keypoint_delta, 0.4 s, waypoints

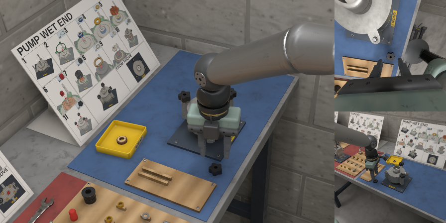R 50 781 816, 0 100 0, 97 0 -24, 44. Camera 1714, -5 62 78, 100 8 0

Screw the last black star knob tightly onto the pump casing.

R500532498496499484500500515
